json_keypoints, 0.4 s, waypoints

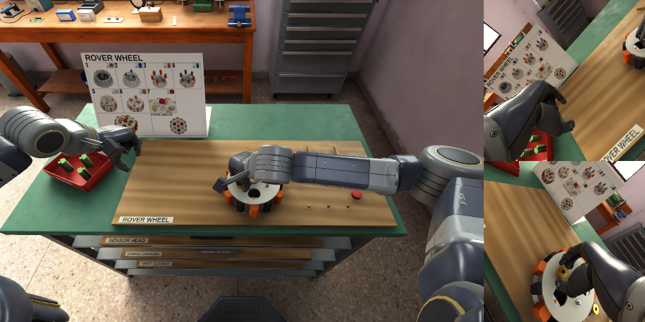R 452 4 96, -1 -1 -100, 89 45 -1, 28, tips 15 25 124, 23 68 125, 5 67 125, -10 42 56, -22 42 51. L 474 295 174, 0 0 -100, -96 26 0, 23, tips 15 -20 125, 15 -73 126, 7 -44 74, -10 -40 66, -21 -39 60. Base. Head 0 52. Camera 108 1 639, 61 0 -79, 0 -100 0
{"right": {"points": [453.0, 5.3, 215.7, 430.5, -6.3, 95.9, 473.1, 15.3, 95.4], "thumb": [14.5, 24.8, 123.8], "index": [23.4, 68.2, 125.5], "middle": [5.3, 66.8, 124.7], "ring": [-10.1, 41.6, 56.1], "little": [-22.1, 42.0, 50.6]}, "left": {"points": [474.0, 294.7, 293.6, 453.2, 300.7, 173.6, 495.1, 289.3, 173.6], "thumb": [14.7, -20.0, 124.6], "index": [14.9, -73.4, 125.7], "middle": [6.5, -43.6, 73.8], "ring": [-9.5, -40.1, 66.1], "little": [-21.1, -38.9, 59.9]}, "base": [0.0, 0.0, 0.000], "head": [0.002, 0.907]}

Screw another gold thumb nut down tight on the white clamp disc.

{"right": {"points": [452.7, 5.1, 216.2, 441.1, -17.9, 96.5, 463.1, 26.1, 96.0], "thumb": [14.4, 25.1, 124.1], "index": [23.4, 68.1, 125.6], "middle": [5.8, 68.4, 125.2], "ring": [-10.1, 40.6, 62.1], "little": [-21.6, 40.4, 55.2]}, "left": {"points": [473.9, 294.6, 293.7, 453.3, 300.9, 173.7, 495.0, 289.5, 173.7], "thumb": [14.9, -20.1, 124.6], "index": [14.5, -73.2, 125.8], "middle": [6.4, -42.9, 73.7], "ring": [-9.6, -40.1, 65.7], "little": [-20.6, -38.9, 60.0]}, "base": [0.1, 0.1, 0.000], "head": [0.018, 0.901]}
